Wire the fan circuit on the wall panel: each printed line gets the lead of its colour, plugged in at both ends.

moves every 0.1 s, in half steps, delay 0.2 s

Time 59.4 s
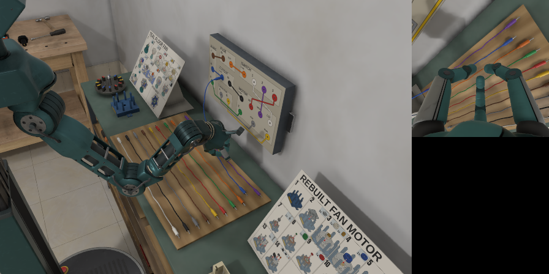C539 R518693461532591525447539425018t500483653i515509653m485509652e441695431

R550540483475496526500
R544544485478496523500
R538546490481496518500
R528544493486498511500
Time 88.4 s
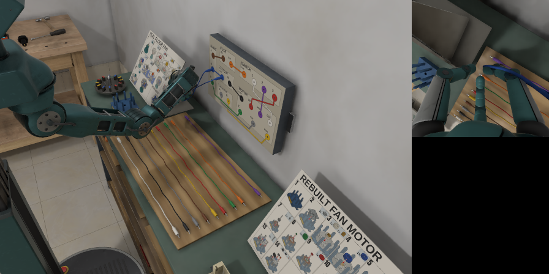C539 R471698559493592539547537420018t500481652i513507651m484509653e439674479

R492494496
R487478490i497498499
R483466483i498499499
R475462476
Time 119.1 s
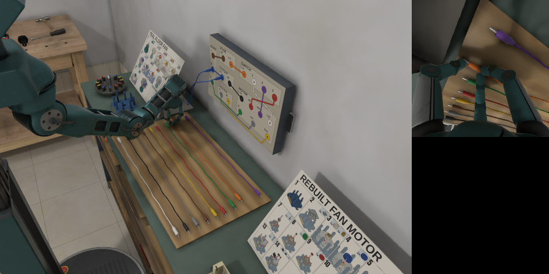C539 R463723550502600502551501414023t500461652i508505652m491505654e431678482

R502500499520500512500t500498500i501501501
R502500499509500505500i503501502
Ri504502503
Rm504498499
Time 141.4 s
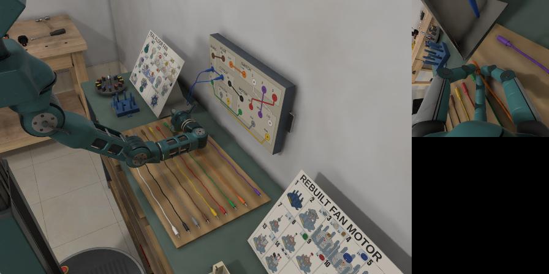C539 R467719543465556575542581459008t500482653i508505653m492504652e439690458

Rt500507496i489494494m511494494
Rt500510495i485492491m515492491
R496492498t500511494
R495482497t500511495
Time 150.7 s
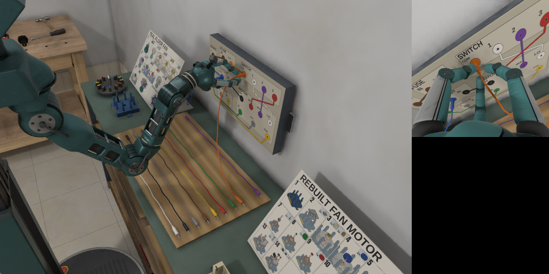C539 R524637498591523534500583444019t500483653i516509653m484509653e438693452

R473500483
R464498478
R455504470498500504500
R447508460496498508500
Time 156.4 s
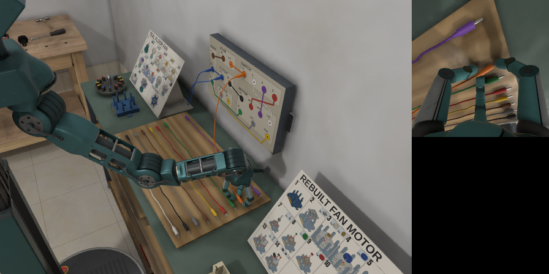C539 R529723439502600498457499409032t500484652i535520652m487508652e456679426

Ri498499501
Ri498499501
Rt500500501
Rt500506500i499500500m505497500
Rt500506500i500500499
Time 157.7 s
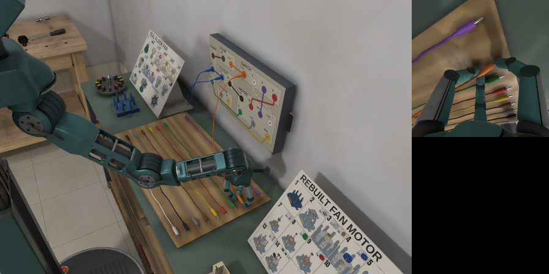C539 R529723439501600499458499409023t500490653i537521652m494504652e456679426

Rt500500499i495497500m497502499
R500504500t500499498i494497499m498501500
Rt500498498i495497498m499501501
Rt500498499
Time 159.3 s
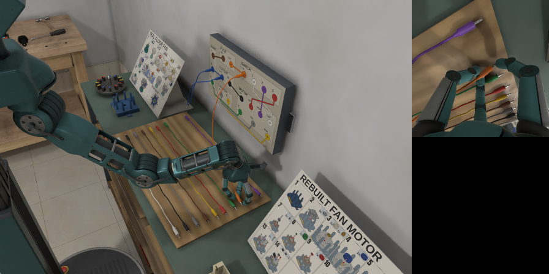C539 R529723439509599487457492410025t500491653i536521652m489506653e453683429

Rt500501500
R501502502492500493500t500503501i497498501m505497499
R500500503480500485500
R497498503471500480500t500505500i496498500
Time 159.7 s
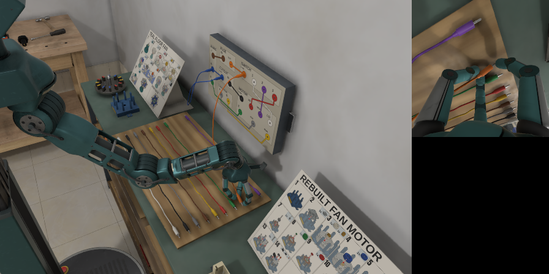C539 R529723439510599486457492410024t500490652i536521652m492505653e453684429

R498498501468500477500t500505500i495497500m505497500
R498500501468500477500t500506499i495497500m506497499
R500498503468500477500t500506499
R498498501468500477500i495497500
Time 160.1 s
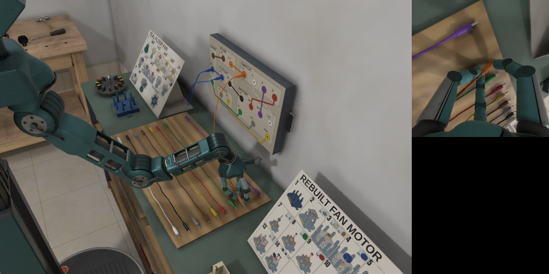C539 R529722439523591467455480413016t500494653i531518653m495503654e448689434

R498500501468500477500i495497500
R498500501470500478500i495497500
R500500503470500478500t500502498i495497500m503499497
R500500500478500482500i495497500
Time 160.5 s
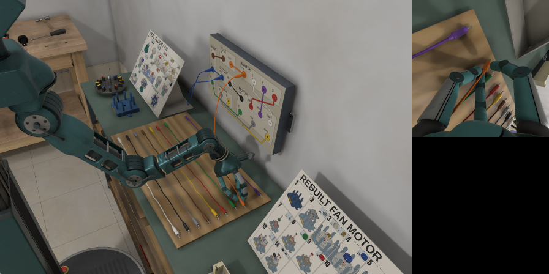C539 R530722438537577447451468419011t500494654i525515653m494504655e440694439

R500500500488500492500i495497500
Ri495497500
R500500500500500500500i495497500
Ri495497500
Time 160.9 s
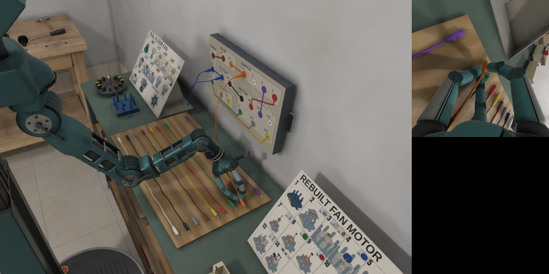C539 R530721438543565437447462424007t500494653i520511653m494504654e435697442

Ri495497500
Ri495497500
Rt500502499i498499499
Rt500507497i493496496m509495495
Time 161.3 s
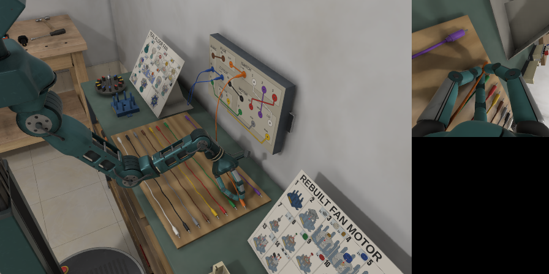C539 R530721438543565438447462424003t500494653i515509653m494504654e435697442

Rt500508496i492495495m510494494
R497496500
R496488498t500508496i492495496m511493494
R495478497t500509495i491495495m513493492
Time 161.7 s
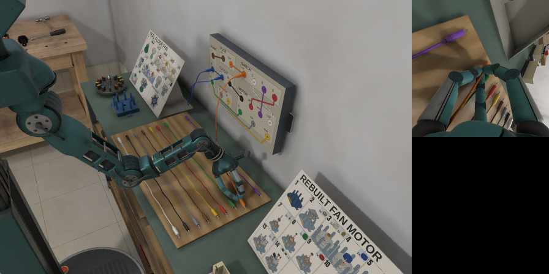C539 R530721438543565438447462424001t500495653i513507652m494504654e435697442

R491468495t500510495i490494495m513492492
R492472496t500511494i489494494m515492491
Ri488493494m516491490
Rt500512493i487493493m516491489
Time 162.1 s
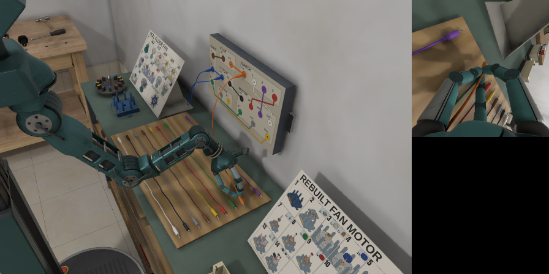C539 R528716437543565438448462424001t500495653i512507652m494504654e435697442

hold
hold
R492486499500498500500m517490489
R481468502502496499500
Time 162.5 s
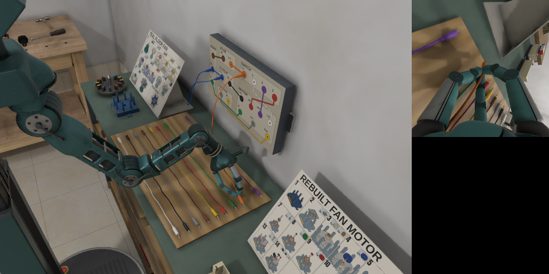C539 R528716437543565438447462424000t500496653i512507652m494503653e436697442

R470452511502490496500
R464444522502482493500
R459434536504474489500
R457426545506470488500
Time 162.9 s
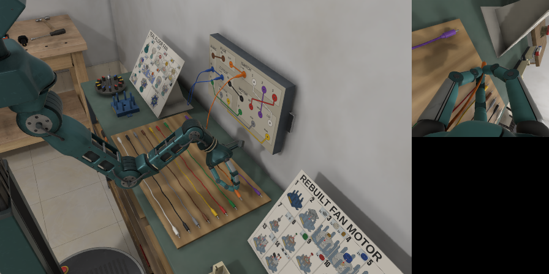C539 R524708439548565441451464421000t500496653i512507652m494503654e434698442

R456426551506468488500
R456428554506466488500
R458430557506466488500
R460428558506466488500
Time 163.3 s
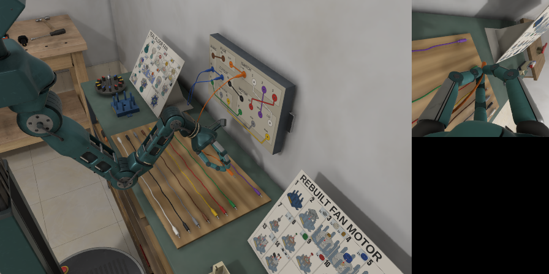C539 R515693449566561456467471410000t500496653i512507652m494503654e430701443

R462428561506466488500
R464430560507466487500
R465430562507466487500
R466432563506466488500
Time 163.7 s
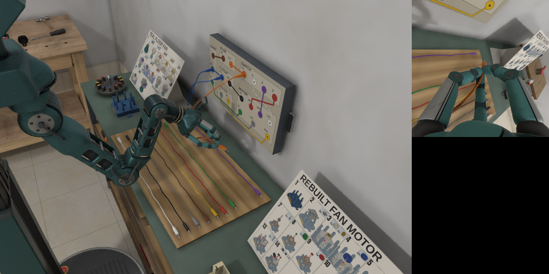C539 R508678463580556477488477403000t500496653i512507652m494503654e430700446

R469432566506466488500
R472432567507468487500
R476434569508466488500
R477434570506466488500
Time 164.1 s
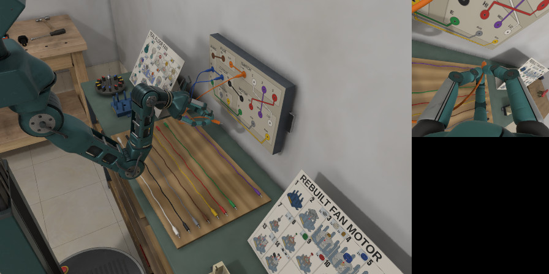C539 R501663477588548500510481402000t500496652i512507652m494503654e434696450

R483434571506466488500
R490436573507466487500
R500440577507466487500
R512446575506468488500
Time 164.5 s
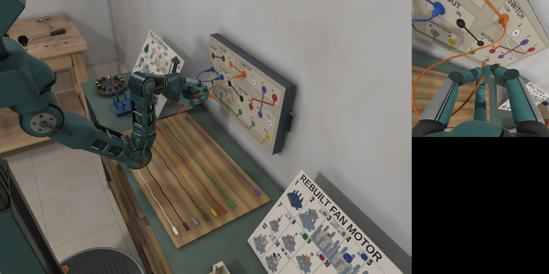C539 R497649493589539523532483407000t500496653i512507652m494503654e440689456

R526458567505472491500
R535470556505478491500
R536484541503486495500
R529492526503492497500
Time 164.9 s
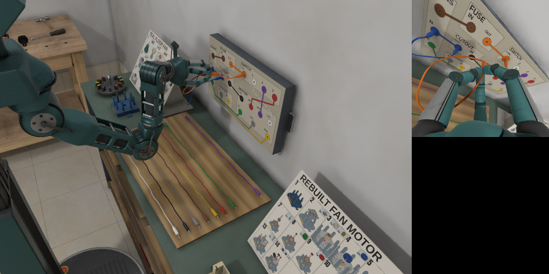C539 R501639508585531543550483415000t500496652i512507652m494503654e446682460

R517496512
hold
hold
hold
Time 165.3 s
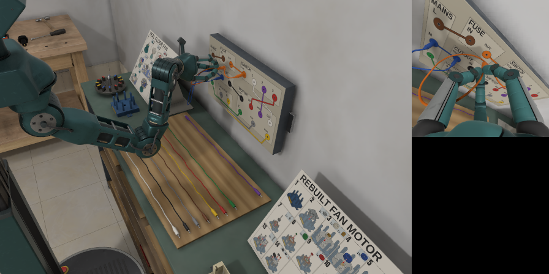C539 R506637513583529548554483417000t500496652i512507652m494503654e448679460

hold
hold
R512500508497500503500
R523500515495502504500
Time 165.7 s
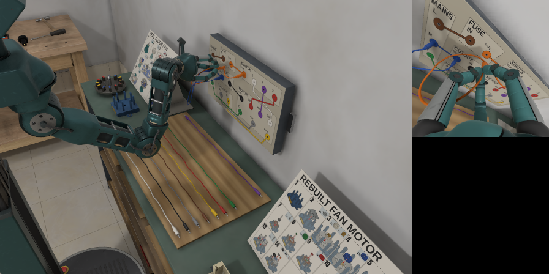C539 R506637513583528548554483417000t500496652i512507652m494503654e448680460

R523500515
R517500512
R512502506
R511504504
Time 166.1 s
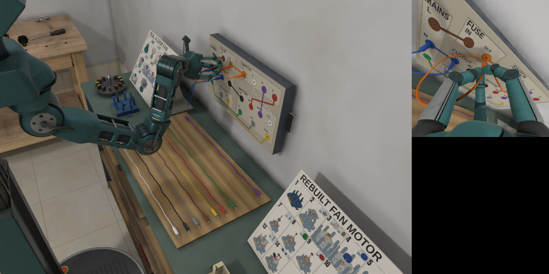C539 R510637515583531547553482417000t500496652i512507652m494503654e449677461

R515504506
R516504507
R516506507
R516508507
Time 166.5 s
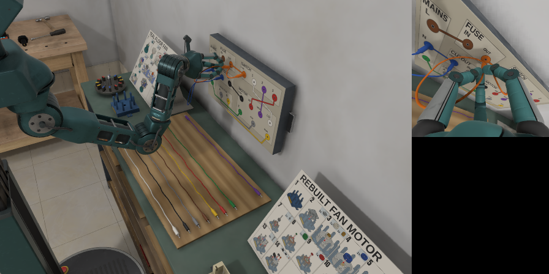C539 R511636516583530547554482417000t500497652i512507652m494503654e450677462

R518508506
hold
hold
R506508501
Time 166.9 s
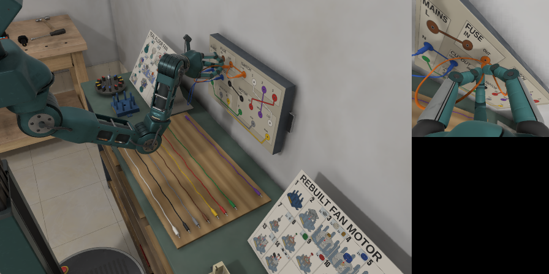C539 R511636516583530547554482417000t500497652i512507651m494504654e450676462

R495508494
R484508490
R477502485
R480498488
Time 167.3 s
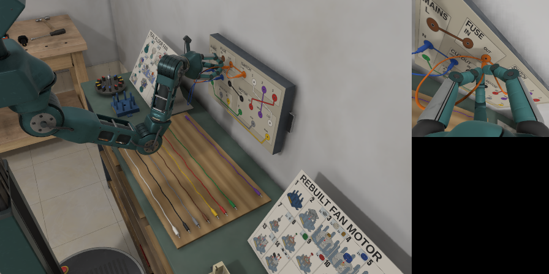C539 R510637515583531547553482417000t500497652i512507652m494504654e450677461

hold
hold
hold
hold
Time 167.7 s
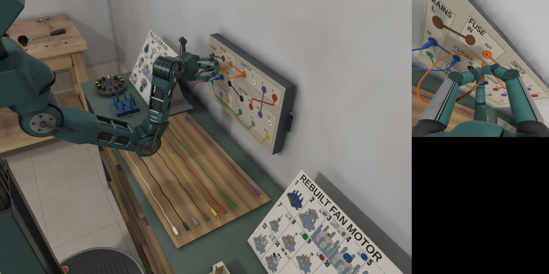C539 R507637513583531547553482417000t500497652i512507652m494503654e449678461

R499498498
hold
hold
hold
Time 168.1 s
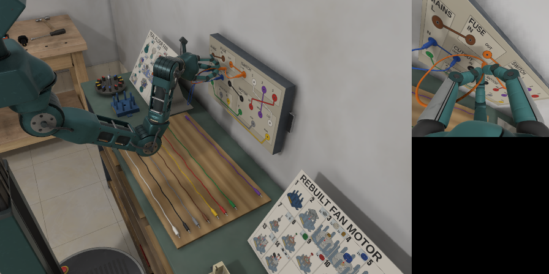C539 R507637514583531547553482417000t500497652i512507652m494503654e449678461

hold
hold
hold
hold
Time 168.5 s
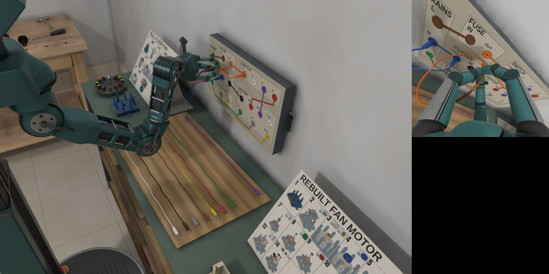C539 R507637514583531547553482417000t500497652i512507652m494504654e449678461

R488504489501500502500
R478508476500502503500
R476520460498510504500
R480534447495518507500
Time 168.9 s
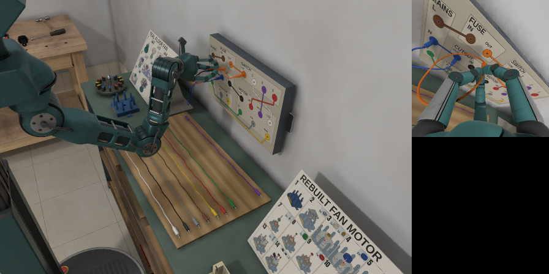C539 R506638512583531547553483417000t500497652i512507652m494504654e449679460

R491550438495526509500
R504560432494532512500
R513568430494534512500
R519568431493534513500
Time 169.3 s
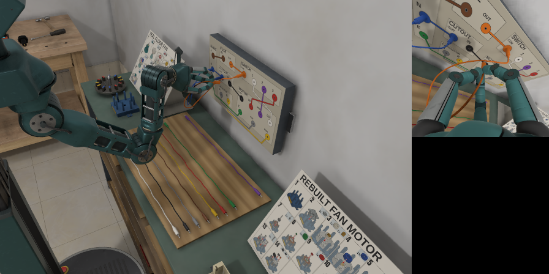C539 R502646500587537534542483411000t500497652i512507652m494504654e445684457

R524570431493534513500
R527568435493534513500
R529570438493536513500
R531570439494534512500
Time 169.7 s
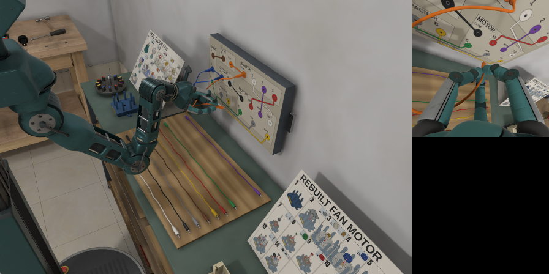C539 R506661485588546510521482404000t500497652i512507652m494504654e439692452

R532572438494534512500
R534572437493534513500
R533570440492534512500
R535572441493534511500
